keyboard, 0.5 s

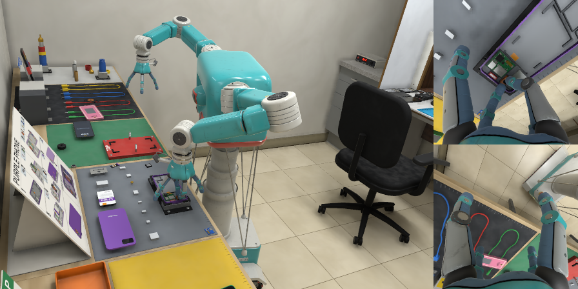R -303 637 1769, 0 100 0, 16 0 -99, 126, tips 0 -73 123, 72 0 123, 0 72 123, -72 0 123. L -44 698 976, 0 100 -1, -41 0 91, 5, tips 0 9 123, 78 0 121, 0 -9 123, -78 0 121. Base. Camera 740, 5 46 89, 99 -11 0

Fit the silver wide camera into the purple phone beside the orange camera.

L> a18 r30 w9 e1 z16 thumb 0 10 2 index 11 0 -7 middle 0 -12 3 ring -11 0 -8
